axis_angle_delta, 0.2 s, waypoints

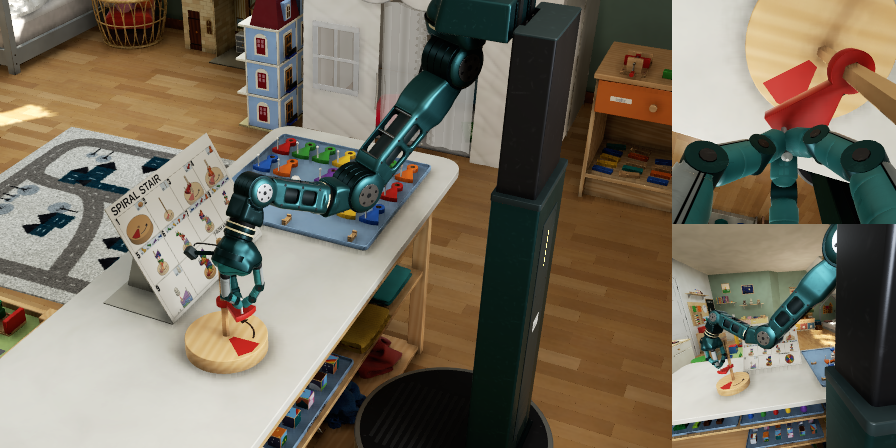R 330 505 166, 1 -5 -100, -12 -99 5, 0, tips 0 -6 152, 7 4 152, -8 4 152. Base. Camera -529 1862 1327, 37 -77 -52, -90 -43 1

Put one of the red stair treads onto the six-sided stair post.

position: 0.0 -0.1 -2.5; rotation: 0.92 -0.37 -0.10 0.2; thumb: 0.0 1.0 -0.6; index: -1.7 -0.7 -1.1; middle: 1.7 -0.8 -1.0
base: 0.0 0.0 0.0
